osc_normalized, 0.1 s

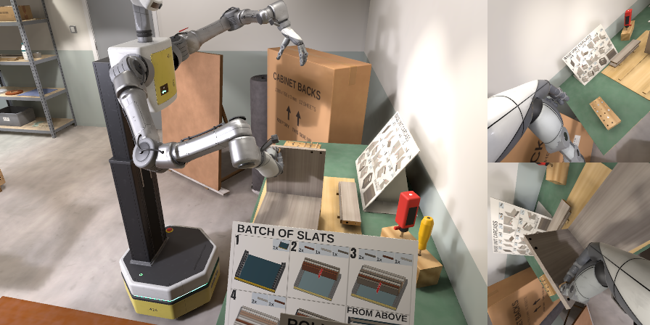R 677 -385 1007, 4 100 1, 42 -1 -91, 0, tips 17 41 134, 18 61 135, 7 48 70, -11 46 62. L 650 282 1186, -17 0 -99, -97 18 17, 104, tips 9 10 133, 25 -112 134, 7 -113 135, -11 -114 132. Base. Camera 803 -1433 1509, -20 87 -45, 98 21 -3

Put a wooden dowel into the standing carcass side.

[0.001, 0.008, -0.002, 0.000, 0.000, 0.000, 1.00, 0.000, 0.000, 0.000, 0.000, 0.000, 0.000, 0.000, 0.000, 0.000, 0.000, 0.000, 0.000, 0.000, 0.000, 0.000, 0.000, 0.000, 0.000, -1.00, 0.000, 0.000, 0.000, 0.000, 0.000, 0.000, 0.000, 0.000, 0.000, 0.000, 0.000, 0.000, 0.000, 0.000, 0.000]
